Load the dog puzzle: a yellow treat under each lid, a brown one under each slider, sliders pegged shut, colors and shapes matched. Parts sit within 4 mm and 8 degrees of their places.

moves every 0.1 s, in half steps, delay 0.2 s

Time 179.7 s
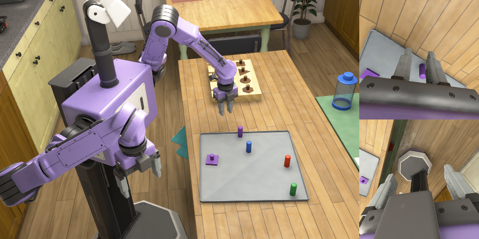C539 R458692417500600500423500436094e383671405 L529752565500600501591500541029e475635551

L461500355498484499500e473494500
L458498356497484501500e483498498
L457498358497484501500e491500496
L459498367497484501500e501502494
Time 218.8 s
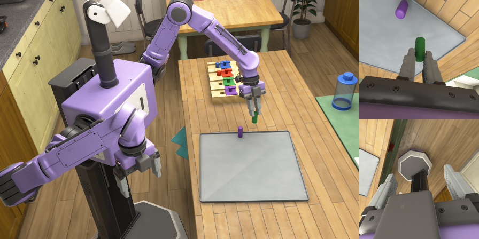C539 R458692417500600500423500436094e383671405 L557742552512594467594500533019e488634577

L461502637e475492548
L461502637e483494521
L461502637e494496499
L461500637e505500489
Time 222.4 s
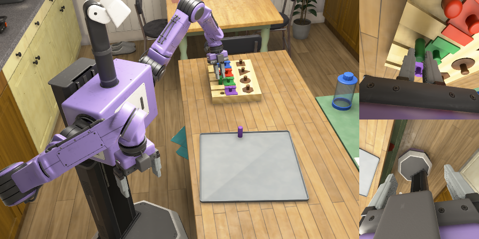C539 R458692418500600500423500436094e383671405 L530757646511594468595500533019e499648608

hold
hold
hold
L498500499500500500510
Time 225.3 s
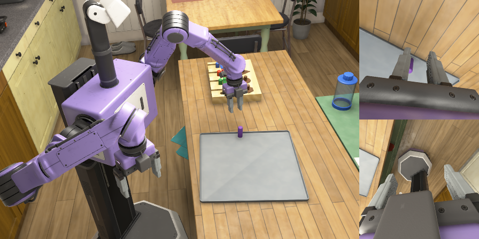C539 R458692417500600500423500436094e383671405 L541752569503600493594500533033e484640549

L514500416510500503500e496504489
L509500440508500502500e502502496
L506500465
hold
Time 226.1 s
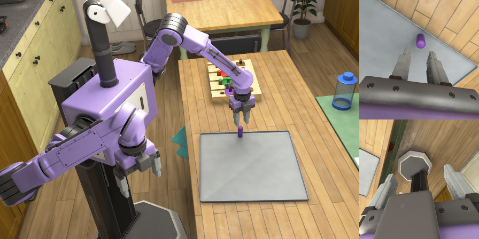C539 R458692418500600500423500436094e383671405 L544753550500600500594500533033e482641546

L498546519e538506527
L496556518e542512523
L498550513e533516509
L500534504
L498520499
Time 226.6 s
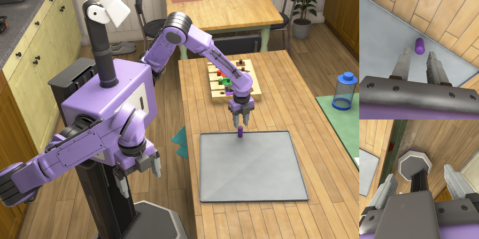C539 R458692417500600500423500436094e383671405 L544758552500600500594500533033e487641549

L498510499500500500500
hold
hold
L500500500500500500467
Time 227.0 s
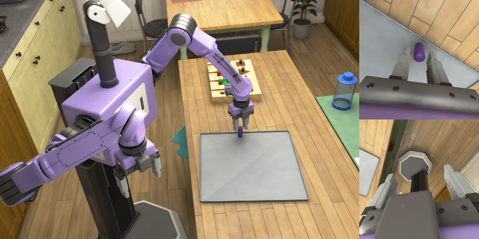C539 R458692417500600500423500436094e383671405 L544763552500600500594500533033e490643549

L500498500
hold
hold
hold
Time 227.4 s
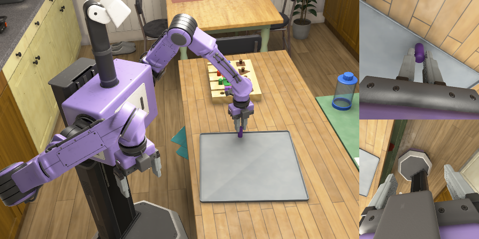C539 R458692417500600500423500436094e383671405 L544763552500600500594500533019e490643549

hold
L499478502
L499454506
L496426522
L493412543
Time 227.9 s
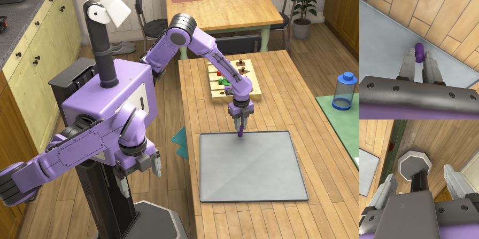C539 R458692417500600500423500436094e383671405 L544761552500600500594500533019e489643549

L488414572e450458536
L483430596e460464543
L479450614e472470549
L477468622e485476555
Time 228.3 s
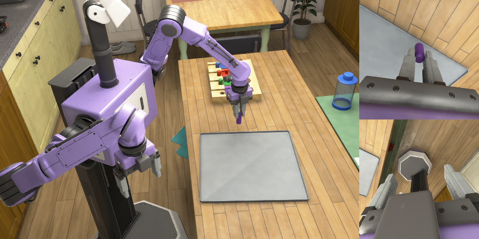C539 R458692417500600500423500436094e383671405 L542747560501600500594500533019e481636554

L476482628e495482557
L477492631e503486559
L477498631e507492559
L477502631e514496549
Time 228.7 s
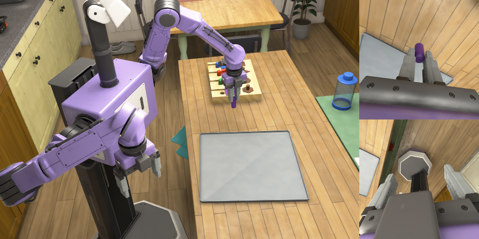C539 R458692417500600500423500436094e383671405 L539742580500600499594500533019e478632563

L475504630e524506529
L475506630e533510523
L476512628e543516521
L479518623e544518534
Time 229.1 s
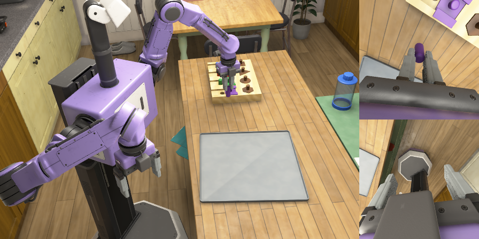C539 R458692418500600500423500436094e383671405 L535742602500600499594500533019e479631572

L484528603e541518544
L486536580e537518549
L492538549
L495534524
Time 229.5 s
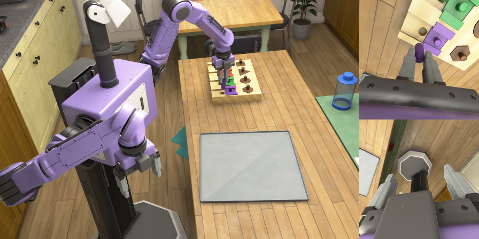C539 R458692418500600500423500436094e383671405 L531745621500600499594500533019e486633578

hold
L500510500
hold
L500502500
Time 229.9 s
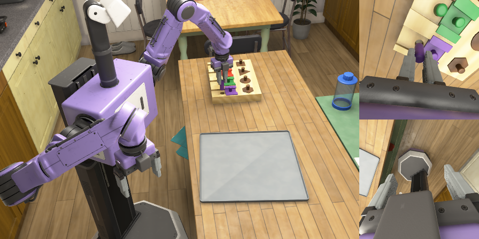C539 R458692418500600500423500436094e383671405 L531750626500600500594500533019e490635583

hold
hold
hold
L500512500
L500524500
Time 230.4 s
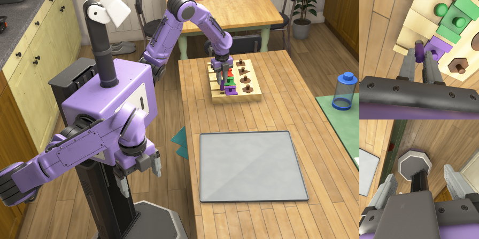C539 R458692418500600500423500436094e383671405 L531751626500600500594500533019e490635583

L500530500
L500530500
L500532500
L500534500
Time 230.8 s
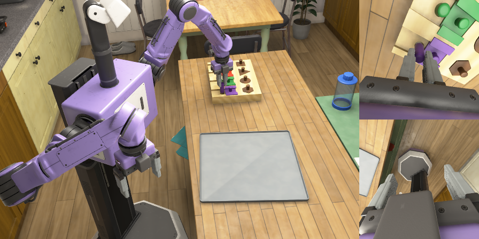C539 R458692418500600500423500436094e383671405 L531754626500600500594500533019e492636585

L500532500
L500526500
L500516500
hold
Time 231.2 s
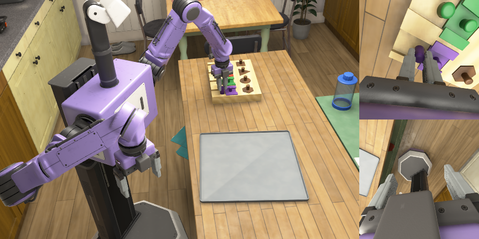C539 R458692417500600500423500436094e383671405 L531760626500600500594500533019e495639587

hold
hold
L500500500500500500510
L500500500500500500508
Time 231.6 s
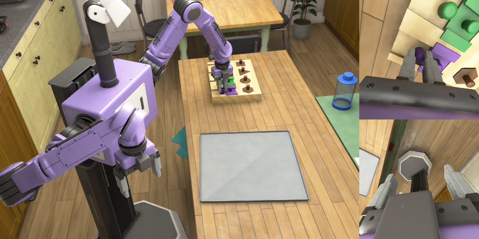C539 R458692417500600500423500436094e383671405 L531761626500600500594500533019e496639588

hold
hold
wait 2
L500480500
L502456496
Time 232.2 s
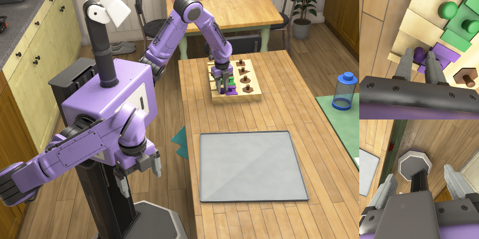C539 R458692417500600500423500436094e383671405 L531761626500600500594500533027e496639588

L502432481e464474454
L505418462500500500540e453470435
L506412441500500500540e446470423
L509412427499500502539e441474419
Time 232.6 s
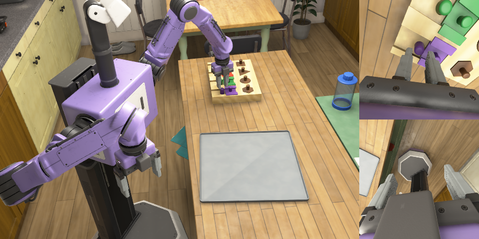C539 R458692418500600500423500436094e383671405 L531754624500600500594500533027e493637585

L510414418e446486405
L511418417e445492407
L510424418e445496420
L509432427e448496442
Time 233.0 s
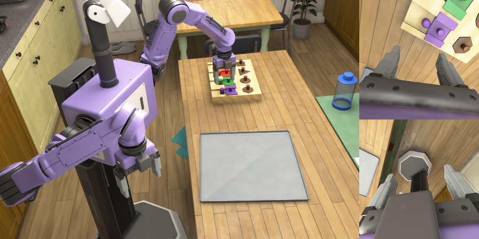C539 R458692418500600500423500436094e383671405 L532739612500600500594500533070e483632571

L508448442e457498460
L506462459e470498475
L504480478
L503490490
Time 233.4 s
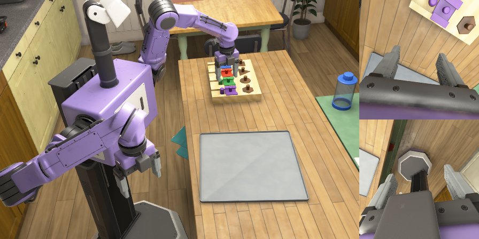C539 R458692417500600500423500436094e383671405 L534728600500600501594500533070e475632559

hold
hold
hold
hold
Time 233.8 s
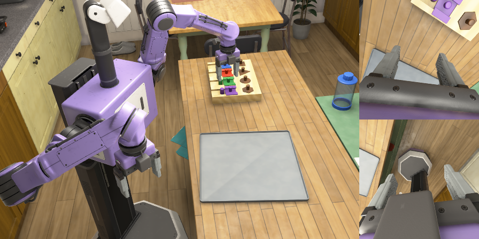C539 R458692417500600500423500436094e383671405 L534726598500600500594500533070e473632558

hold
hold
hold
hold
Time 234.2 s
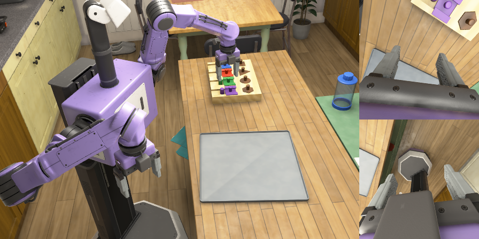C539 R458692417500600500423500436094e383671405 L534726598500600500594500533070e473632558

hold
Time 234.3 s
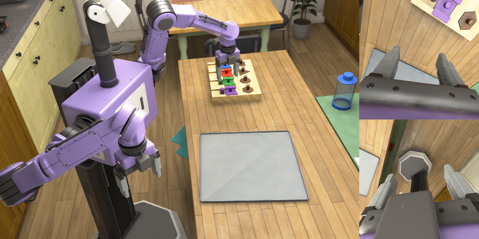C539 R458692417500600500423500436094e383671405 L534726598500600500594500533070e473632558

hold
hold
hold
hold
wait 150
done
